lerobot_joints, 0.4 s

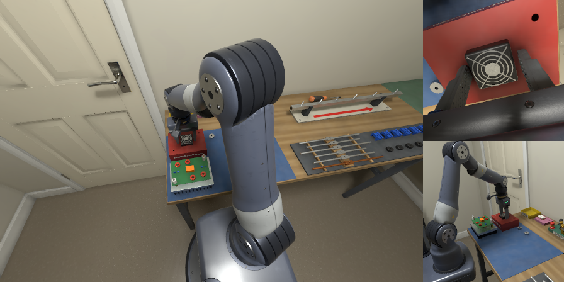R joints -24 32 90 0 59 23, 462 176 64, 0 -1 -100, -2 100 -1, 62. Torso joints 408. Base. Camera 14 142 624, 60 -10 -80, -17 -99 0
{"j1.pos": -23.8, "j2.pos": 31.6, "j3.pos": 89.6, "j4.pos": -0.5, "j5.pos": 58.7, "j6.pos": 23.0, "grip.pos": 57, "t1.pos": 408.2, "forward.pos": 0.0, "left.pos": 0.0, "turn_left.pos": 0.0}

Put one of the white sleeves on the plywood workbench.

{"j1.pos": -23.8, "j2.pos": 30.3, "j3.pos": 89.3, "j4.pos": -0.4, "j5.pos": 60.2, "j6.pos": 23.0, "grip.pos": 57, "t1.pos": 408.3, "forward.pos": 0.1, "left.pos": 0.0, "turn_left.pos": 0.0}
